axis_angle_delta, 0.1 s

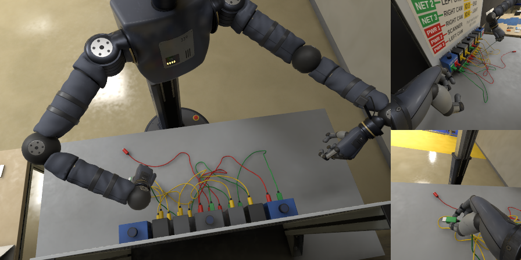R 361 -331 138, -18 -35 -92, -68 72 -14, 4, tips 15 34 125, 16 61 126, 7 45 64, -10 42 57, -22 41 52. L 620 291 297, -41 -25 -88, -52 86 0, 16, tips 17 -25 106, 17 -69 107, 7 -44 74, -10 -40 66, -22 -40 59. Base. Camera 666 -243 1108, -35 21 -91, 49 87 1

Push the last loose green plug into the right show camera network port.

right position: 0.7 -0.1 0.6; rotation: -0.14 0.05 0.99 9.6; gripper: 0.0; thumb: 0.0 0.9 -0.2; index: 0.1 -0.9 -0.3; middle: 0.0 0.0 0.0; ring: 0.0 0.0 0.0; little: 0.0 0.0 0.0
left position: 0.0 0.0 0.0; gripper: 1.6; thumb: 0.0 0.0 0.0; index: 0.0 0.0 0.0; middle: 0.0 0.0 0.0; ring: 0.0 0.0 0.0; little: 0.0 0.0 -0.1
